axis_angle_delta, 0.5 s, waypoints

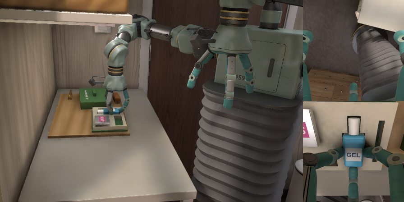R 261 -485 47, 0 -2 -100, -96 -30 0, 37, tips 0 -27 146, 23 14 146, -22 12 146. L 452 26 294, 0 0 -100, 0 -100 0, 142, tips 0 82 147, 71 -41 147, -71 -41 147. Base. Camera 1067 247 488, -78 -53 -34, -58 81 6

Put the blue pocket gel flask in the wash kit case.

right position: 0.0 0.0 0.0; rotation: -0.50 -0.86 -0.02 0.7; gripper: 4.0; thumb: 0.0 -0.2 0.0; index: 0.2 0.1 0.0; middle: -0.2 0.1 0.0
left position: 0.0 0.0 0.0; rotation: -0.77 -0.64 0.05 0.1
base: 0.0 0.0 0.0
